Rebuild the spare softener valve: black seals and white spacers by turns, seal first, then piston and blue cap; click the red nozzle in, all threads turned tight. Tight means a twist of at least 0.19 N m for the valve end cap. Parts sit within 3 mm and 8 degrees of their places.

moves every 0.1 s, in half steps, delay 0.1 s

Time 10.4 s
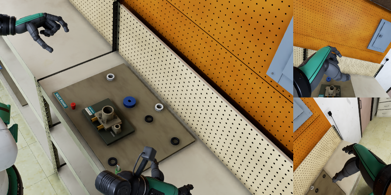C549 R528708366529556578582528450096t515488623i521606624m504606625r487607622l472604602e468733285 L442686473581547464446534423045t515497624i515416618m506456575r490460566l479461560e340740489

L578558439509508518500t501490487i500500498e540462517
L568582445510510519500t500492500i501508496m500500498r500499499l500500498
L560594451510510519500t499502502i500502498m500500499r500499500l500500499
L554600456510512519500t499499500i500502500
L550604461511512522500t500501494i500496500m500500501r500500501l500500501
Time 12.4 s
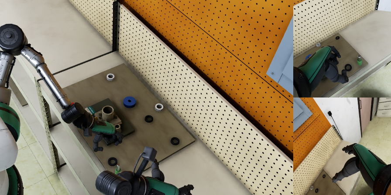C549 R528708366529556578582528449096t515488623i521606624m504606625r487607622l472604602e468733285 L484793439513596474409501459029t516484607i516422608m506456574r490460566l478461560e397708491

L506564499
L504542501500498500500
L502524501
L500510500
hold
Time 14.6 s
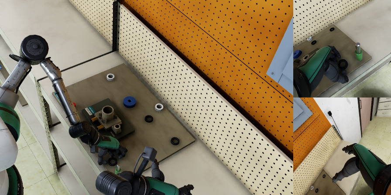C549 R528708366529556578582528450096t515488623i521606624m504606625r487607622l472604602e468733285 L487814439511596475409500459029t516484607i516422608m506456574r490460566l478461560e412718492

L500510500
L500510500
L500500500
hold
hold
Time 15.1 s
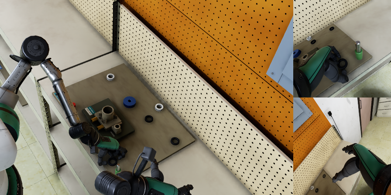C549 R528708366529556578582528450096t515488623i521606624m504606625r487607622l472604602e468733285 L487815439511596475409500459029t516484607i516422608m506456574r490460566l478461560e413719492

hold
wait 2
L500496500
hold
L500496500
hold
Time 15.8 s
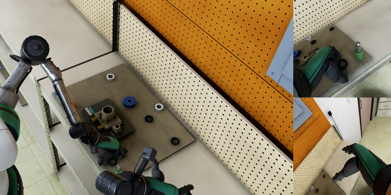C549 R528708366529556578582528450096t515488623i521606624m504606625r487607622l472604602e468733285 L487815439511596475409500459029t516484607i516422608m506456574r490460566l478461560e413718492

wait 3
Lt501495500i501505500
hold
Li501505500
Lt500497500i500505500
Li500505500
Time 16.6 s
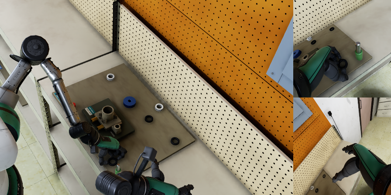C549 R528708366529556578582528450096t515488623i521606624m504606625r487607622l472604602e468733285 L487815439511596475409500459022t517479607i517427608m506456574r490460566l478461560e413718492

Li500505500
Lt500502500i500501500
Lt500499499i500502499m500500499r500500498l501500499
Lt500497499i500502499m500500497r500500497l501500497
Lt501495499i501504499
L498494499m500500497r500500497
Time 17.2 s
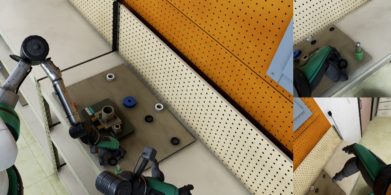C549 R528708366529556578582528450096t515488623i521606624m504606625r487607622l472604602e468733285 L487814439511596475409500459020t517478607i517431608m506456573r490460564l479461558e413718492

L498486499t500496499i501505499m500500497r500500497l500500498
L500476500i501506498m500500497l500500498
L499470502t499497499i500504499m500500497r500500497l500500498
L499474502m500500497r500499498l500499498
L498486499
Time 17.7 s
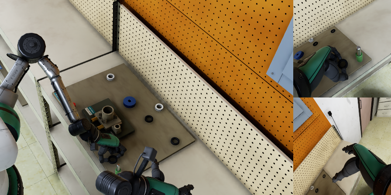C549 R528708366529556578582528450096t515488623i521606624m504606625r487607622l472604602e468733285 L487809439511596475409500459019t517478607i517431608m506456568r490460560l479461555e410716492

hold
hold
hold
L499486504
L497470510498498499500
L494456523498496499500
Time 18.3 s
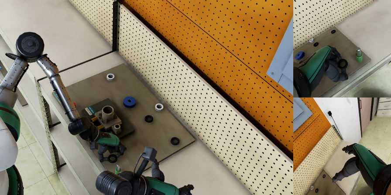C549 R528708366529556578582528450096t515488623i521606624m504606625r487607622l472604602e468733285 L487808439511596475409500459019t517478607i517431608m506456566r490459560l479460554e409714492

L490448541499494502500e438474506
L485442565499492502500e420478507
L481444583500488500500i501505498
L478454593500486500500t500496498i501506497m500499499r499499499l500499499
L477466598499486502500i501507497m500499498r499499498e417504504
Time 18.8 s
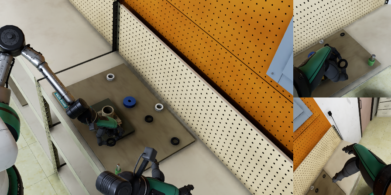C549 R528708366529556578582528450096t515488623i521606624m504606625r487607622l472604602e468733285 L485794452514596475412500453019t517478607i517431608m506456566r490459560l479460554e391711494

L478476600499486502500t500495498l500499498e428492493
L478482603502486501500t500494498i501508497m500500498r500499498e442484486
L479490599502488501500r500499498e456484485
L481498590500490500500m500500498l500500499e469488488
L483508574500494500500e481494492
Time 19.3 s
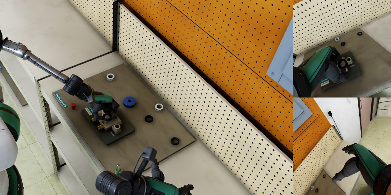C549 R528708366529556578582528450096t515488623i521606624m504606625r487607622l472604602e468733285 L479788479517596476418500442020t517478607i517431608m506455564r490457557l478459552e373710493

L489512555500496500500
L492514535
L498512519t500496498i501506498
L499506507502500501500t500498498i501505498m500500501
Lm500500503r500501501l501500501
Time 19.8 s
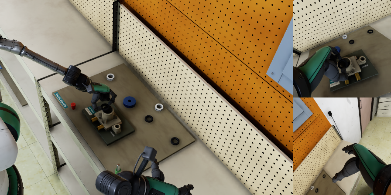C549 R528708366529556578582528450096t515488623i521606624m504606625r487607622l472604602e468733285 L476790492518595476420500439020t517478607i517431608m506455562r490457556l478459551e370710492

Lt500498499r500501502l501501502
Lm500500503
hold
hold
L501500498
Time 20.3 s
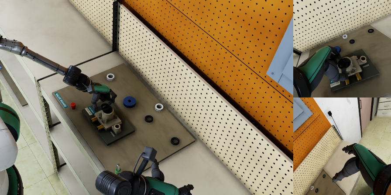C549 R528708366529556578582528450096t515488623i521606624m504606625r487607622l472604602e468733285 L476790492517596477420500439020t517478607i517431608m506455566r490458558l479460553e370710493

L505502497
L508502496
L508502496
L508502496
L508504496
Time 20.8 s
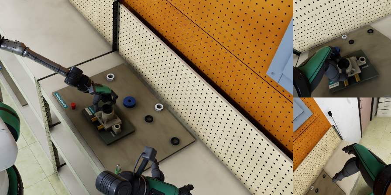C549 R528708366529556578582528450096t515488623i521606624m504606625r487607622l472604602e468733285 L478791491517596477420500440020t517478607i517431608m506455566r490458558l479460553e371711493

L508506496
L506506499
L503508503
L502508504
L500508503
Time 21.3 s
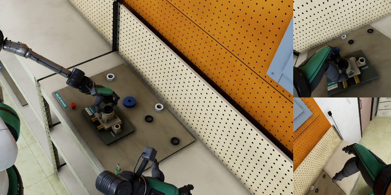C549 R528708366529556578582528450096t515488623i521606624m504606625r487607622l472604602e468733285 L479793491517596477420500440020t517478607i517431608m506455566r490458558l479460553e373713495

L500500500t499497499r500500501l500500501
hold
hold
Lm500500499r500500499l500500499
hold
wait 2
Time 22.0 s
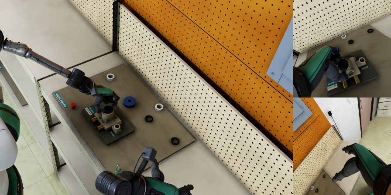C549 R528708366529556578582528450096t515488623i521606624m504606625r487607622l472604602e468733285 L479793491517596477420500440020t517478607i517431608m506455566r490458558l478460553e373713495

Lm500500501l501500501
Lr500500501
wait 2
Lt499499499i500502499
L500498500502502501500t500500499i500501500r500500499
L500496500507502504500t500501500i500499500
L500492500512500507500t500502500i500498500
L498490499520498514500t500503500i500497500
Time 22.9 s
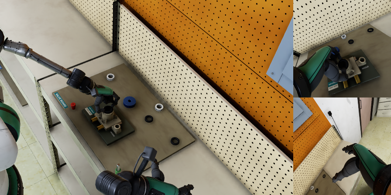C549 R528708366529556578582528450096t515488623i521606624m504606625r487607622l472604602e468733285 L479793491515597480420500440020t517479607i517430608m506455566r490458559l479460554e374713495

L498492499525498517500i499495500m500501502r500500502l500500502
L498492499525498517500m500501505r500500503
L500494500519500515500m500500505r500500504
L499496502512500510500m500500505l500500502
L499498502508500506500t499499500r500500502
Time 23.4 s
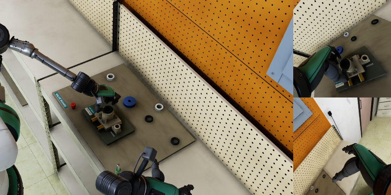C549 R528708366529556578582528450096t515488623i521606624m504606625r487607622l472604602e468733285 L479791492502600498420500439026t517481607i516425608m506456571r490458562l478460556e380708493

L497498500m500500502r500500502l500500502
Lm500500501
Lr500500502
Lr500501501l500500501
Lr500501501
Lr500501501
Ll501501501
hold
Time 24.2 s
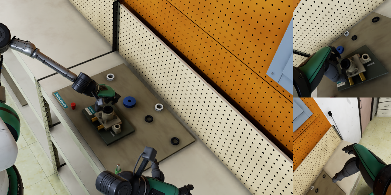C549 R528708366529556578582528450096t515488623i521606624m504606625r487607622l472604602e468733285 L478791492500600500421500439025t516480607i516425608m506456574r490460566l479461559e382707492

Lt501498500i501503500
L500500500t501493500i501509500
L500502500t501489500i501512500
L501502498i501505500
L501502498t501493500i501505500
Lt500505499i501502499
L498502499t500506500i500503500
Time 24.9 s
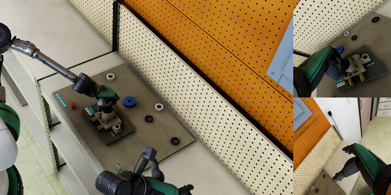C549 R528708366529556578582528450096t515488623i521606624m504606625r487607622l472604602e468733285 L478791492500600500421500439009t517469607i518435608m506456574r490460566l479461559e382707492

L498502499t500501500
L501504498
L501506498t500495500
L500510500t500499499i500502499
L500514500t500497498i500504498m500500499r500500499l500500499
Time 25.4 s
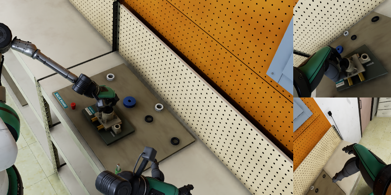C549 R528708366529556578582528450096t515488623i521606624m504606625r487607622l472604602e468733285 L478792491500600500420500439009t517471607i518438608m506456574r490460566l479461559e383707493

L499518502t501495498i501506498m500500497r500500497l500500497
L499522502l501500497e509502502
L497526500m500500497r500500497
L497522500i500500501m500500497r500500497l501499498
L497522500t500501502i499498501m500500497l500500498
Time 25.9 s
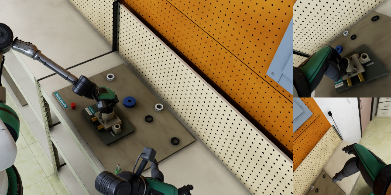C549 R528708366529556578582528450096t515488623i521606624m504606625r487607622l472604602e468733285 L479794491501600500420501439000t518465603i519443605m506456571r490460563l479461557e384708493

Li499497502m500500497r500500497l500500498
Lt500503503m500500497r500499498l500499498
Lt500504503i499496503m500500499l500499500
Lm500500501r500499501
L497512500m500500502l500500502
L497488500t499508505i498492504m500500502r500500502
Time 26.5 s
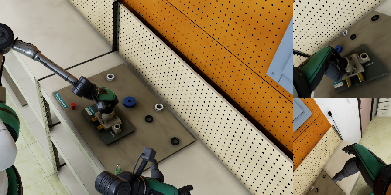C549 R528708366529556578582528450096t515488623i521606624m504606625r487607622l472604602e468733285 L479795491501600500420501439000t518464603i519443604m507456567r490459560l479459554e384708493

L497460500t498513505i498485504m500501504r500501504l501502503
L500438500t498516503i498483501m500502504r500501505l500501504
L498438499t498512501i498487499m500500505l500501503e480476484
L498454499t500508500l500500502
L500472500t499504499
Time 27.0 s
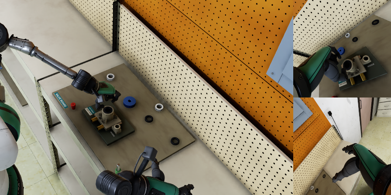C549 R528708366529556578582528450096t515488623i521606624m504606625r487607622l472604602e468733285 L478785491500600500421500439024t516480608i516425608m507458572r491460565l479461559e380705491

Lt500502499i500499500
hold
hold
hold
hold
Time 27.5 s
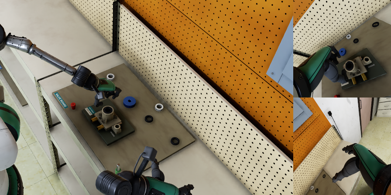C549 R528708366529556578582528450096t515488623i521606624m504606625r487607622l472604602e468733285 L478782491500600500421500439029t516484607i516422607m507457574r491460566l479461559e379704490

L500498503500498497500
L504494511498496496500e493510505
L508488522498492493500e487524516
L509486533497488487500e481538523
L513482541495486483500e477550528
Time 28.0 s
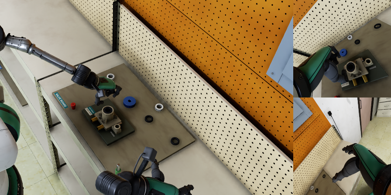C549 R528708366529556578582528450096t515488623i521606624m504606625r487607622l472604602e468733285 L479781494503600499422502437029t516484607i516422607m507457574r491460566l479461559e378706491

L516484550492482481500e479566532
L520486555491478477500e481578533
L521490556489476476500e486590533
L527496553488476477500e498600532
L532504547486474479500e511608527
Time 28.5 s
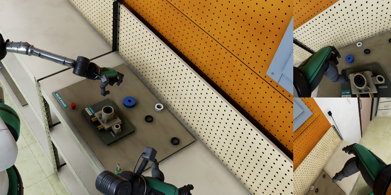C549 R528708366529556578582528450096t515488623i521606624m504606625r487607622l472604602e468733285 L484777506522597494436510424029t516484607i516422607m507457574r491460566l479461559e372724499

L538510536485474477500e525610520
L545514524484476479500
L552514512485478480500e549600504
L557516500485480483500e555592496
L560512487486484486500
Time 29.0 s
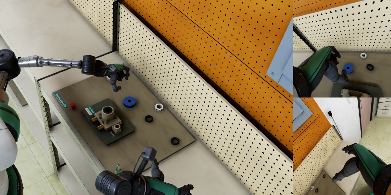C549 R528708366529556578582528450096t515488623i521606624m504606625r487607622l472604602e468733285 L495779515541590487456508411029t516484607i516422607m507457574r491460566l479461559e379752504

L559510478487488487500
L556508473490490490500
L551502469491490492500
L542498470492492494500
L532498477
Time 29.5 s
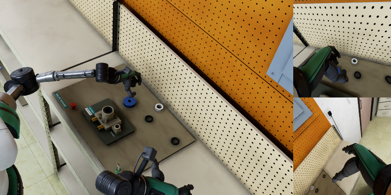C549 R528708366529556578582528450096t515488623i521606624m504606625r487607622l472604602e468733285 L510782509552584483466502406029t516484607i516422607m507457574r491460566l479461559e396768500

L518498484498498496500
L508498494
hold
L500500500
hold
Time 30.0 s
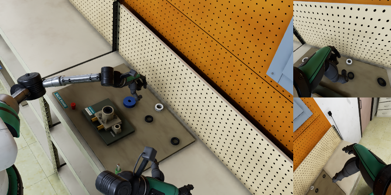C549 R528708366529556578582528450096t515488623i521606624m504606625r487607622l472604602e468733285 L515781506555582482469500405029t516484607i516422607m507457574r491460566l479461559e401771498

hold
L497504495499498502500
L496510486500496503500
L507524488502488507500
L528540497504480511500
L549556509503468518500
L563564518503458528500
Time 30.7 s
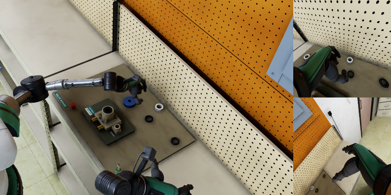C549 R528708366529556578582528450096t515488623i521606624m504606625r487607622l472604602e468733285 L517786505552584487477500403029t516484607i516422607m507457574r491460566l479461559e406774495

L563566521502456533500
L559562520502458533500
L546554519501468527500
L536544516500478518500
L524532515501488511500
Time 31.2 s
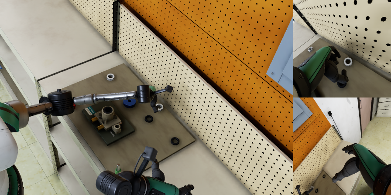C549 R528708366529556578582528449096t515488623i521606624m504606625r487607622l472604602e468733285 L531804510530595503511499401029t516484607i516422607m507457574r491460566l479461559e435772477

L515520510501494506500
L506510505
hold
hold
L499500502
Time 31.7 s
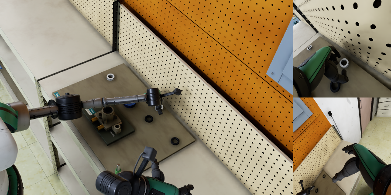C549 R528708366529556578582528450096t515488623i521606624m504606625r487607622l472604602e468733285 L534809513525597504517500401029t516484607i516422607m507457574r491460566l479461559e443767469

hold
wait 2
L500500503
L502502507
L504502508
L505502509
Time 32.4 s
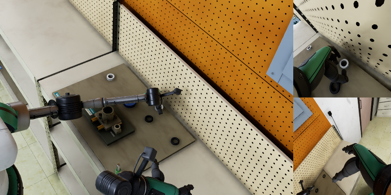C549 R528708366529556578582528450096t515488623i521606624m504606625r487607622l472604602e468733285 L535809514525597504517500401029t516484607i516422607m507457574r491460566l479461559e443767469

L504504508501500498500
L502506507
L500508503
L502510501
L500512500
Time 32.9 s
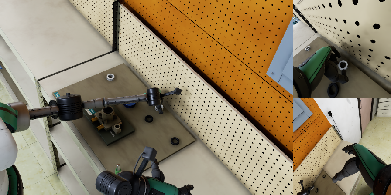C549 R528708366529556578582528450096t515488623i521606624m504606625r487607622l472604602e468733285 L535811515525597505517500401029t516484607i516422607m507457574r491460566l479461559e444766468

L500512500
L500510500
L500510500
L498510499
L500510500
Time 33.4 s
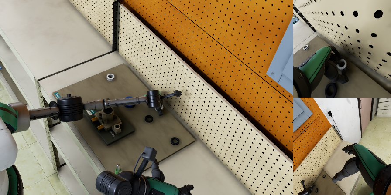C549 R528708366529556578582528450096t515488623i521606624m504606625r487607622l472604602e468733285 L535814515525597505517500401029t516484607i516422607m507457574r491460566l479461559e444767467

L500510500
L500510500
L500512500
L499498502
L499498502
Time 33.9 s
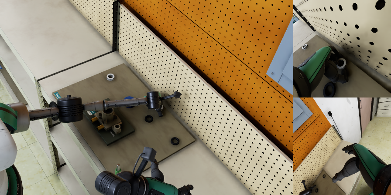C549 R528708366529556578582528450096t515488623i521606624m504606625r487607622l472604602e468733285 L535816515526596505517500401029t516483607i516422607m507457574r491460566l479461559e444767467

Lt500501500
hold
hold
hold
L500496500
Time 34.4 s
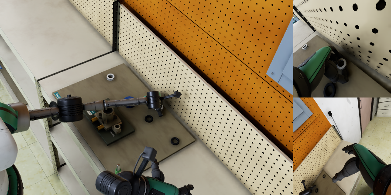C549 R528708366529556578582528450096t515488623i521606624m504606625r487607622l472604602e468733285 L535815515525597505517500401030t516484607i516422607m507457574r491460566l479461559e444767467

L500492500
hold
hold
hold
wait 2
L497500500498502499500
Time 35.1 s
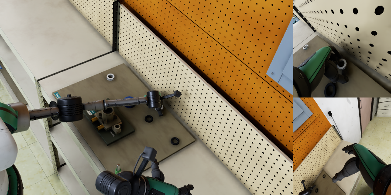C549 R528708366529556578582528450096t515488623i521606624m504606625r487607622l472604602e468733285 L535815515525597505517500401030t516484607i516422607m507457574r491460566l479461559e444767467

L496498502
L496500502
hold
L498500499
hold
hold
